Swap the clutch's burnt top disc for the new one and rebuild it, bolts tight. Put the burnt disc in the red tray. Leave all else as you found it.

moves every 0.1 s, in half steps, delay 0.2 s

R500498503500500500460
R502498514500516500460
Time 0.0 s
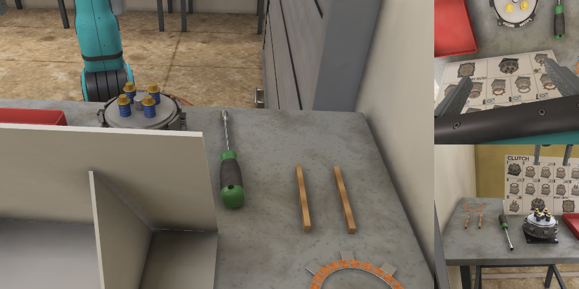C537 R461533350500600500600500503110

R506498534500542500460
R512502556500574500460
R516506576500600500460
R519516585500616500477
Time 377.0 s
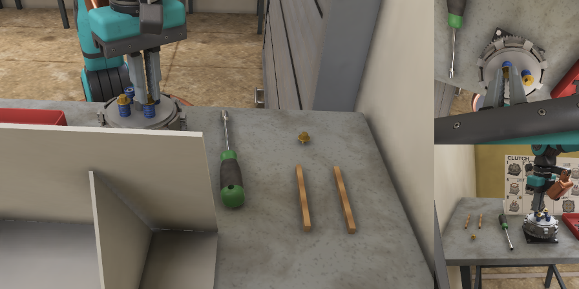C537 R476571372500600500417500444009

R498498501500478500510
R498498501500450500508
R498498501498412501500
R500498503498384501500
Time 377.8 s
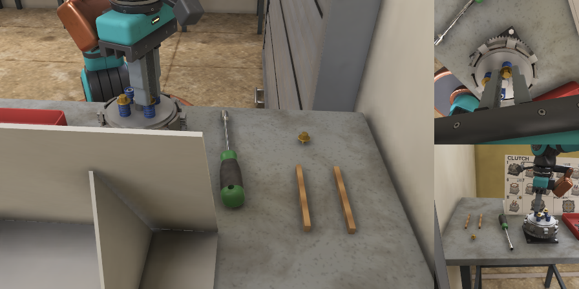C537 R476571372500600500460500408017

R498498501499350498500
R498498501499350498500
R497498503500350500500
R497498503498350501500
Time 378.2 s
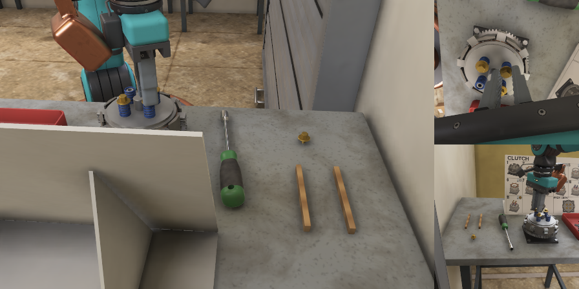C537 R476571372500600500539500408017

R498498501498350501500
R500496503499350498500
R500496503500350500500
R498496501500350500500
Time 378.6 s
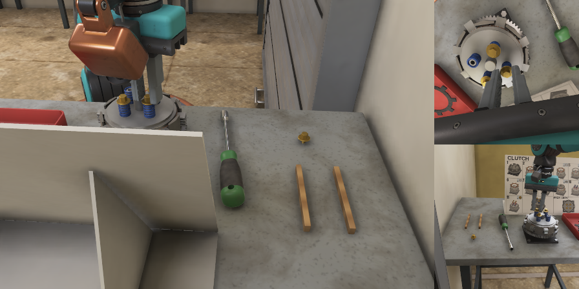C537 R476571372500600500597500475017

R498498501500348500500
R498498501500348500500
R498498501500350500500
R498498501500350500500
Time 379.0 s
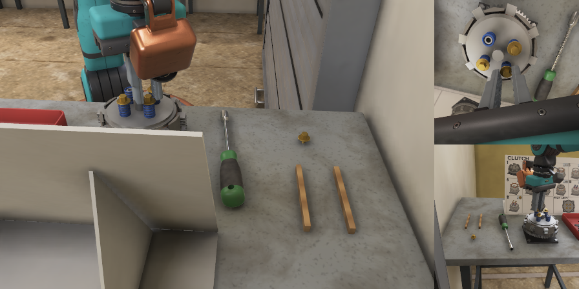C537 R476571372500600500584500554017

R498498501500350500500
R498498501502350499500
R500498503502350499500
R500498503500350500500
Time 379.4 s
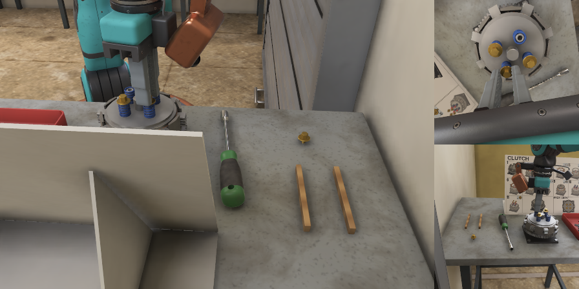C537 R476571372500600500518500598017

R498498501500350500500
R498496501500354500500
R498498501500384500500
R498498501500422500483
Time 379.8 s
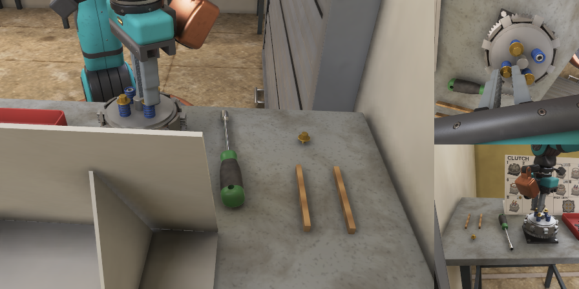C537 R476571372500600500440500580017

R498498501500478500500
R498498501500528500500
R498498501500578500500
R498498501500612500500
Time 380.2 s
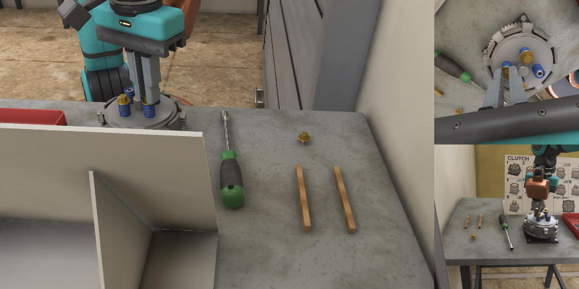C537 R476571372500600500414500552009

R500498503500634500500
R500498503500644500500
R500498503500648500500
R498498501499650498500
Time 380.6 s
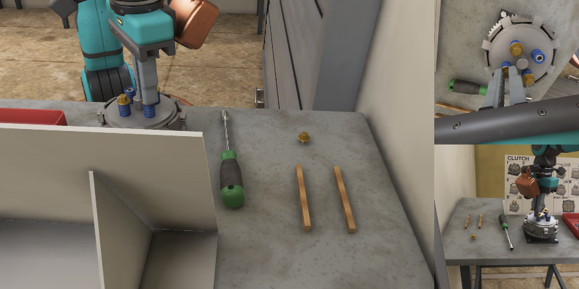C537 R476571372500600500457500590009

R498498501499652498500
R498498501499652498500
R498498501500650500500
R498498501500650500500
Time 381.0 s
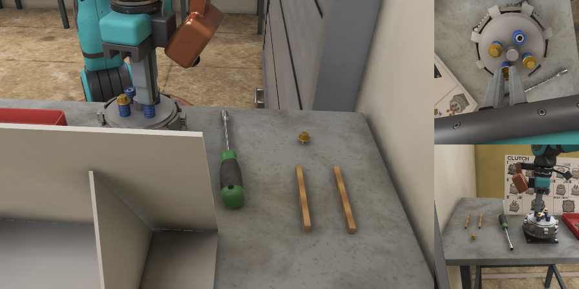C537 R476571372500600500527500596009

R498498501500650500500
R498498501500650500500
R498498501500650500500
R498498501500650500500
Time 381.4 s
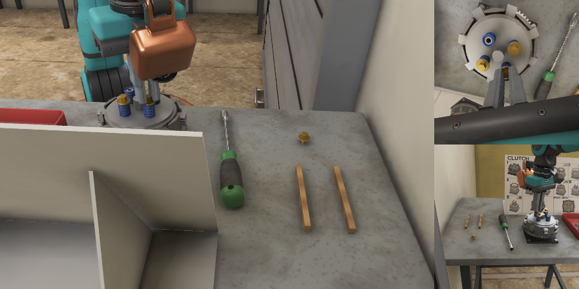C537 R476571372500600500593500537009

R498498501500650500500
R498498501500650500500
R498498501500652500500
R498498501500652500500
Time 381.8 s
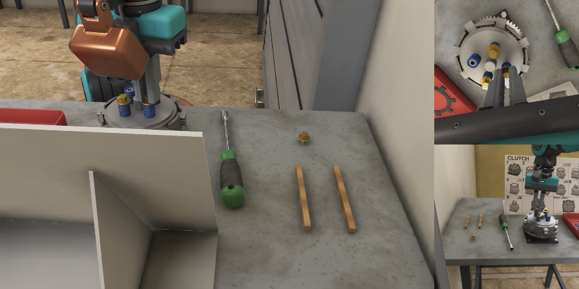C537 R476571372501600500590499457009

R498498501501650502500
R498498501501650502500
R498498501501650502500
R498498501500650500500
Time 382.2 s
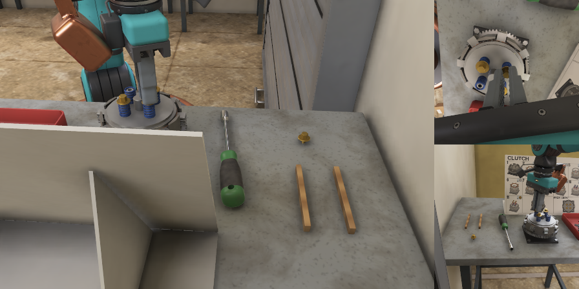C537 R476571372501600500539499408009

R498498501500650500500
R498498501500646500500
R498498501500618500500
R498498501500582500500
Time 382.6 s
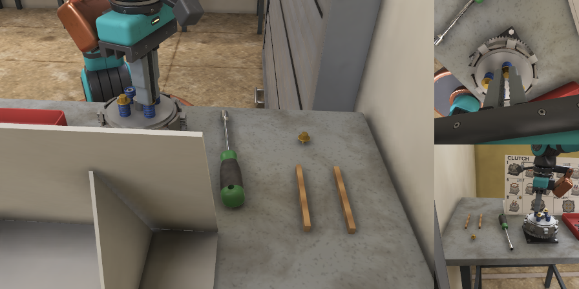C537 R476571372500600500451500413009

R498496501500546500500
hold
hold
hold
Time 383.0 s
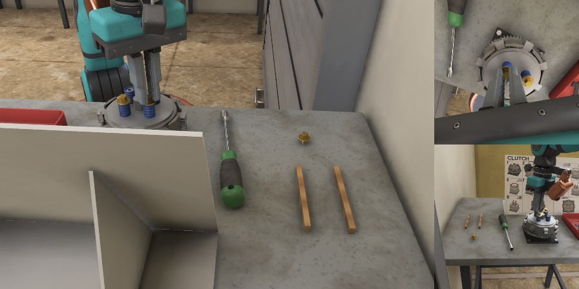C537 R476571372500600500418500443009

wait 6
R498494501500500500510
R498494501500500500508
hold
hold
hold
hold
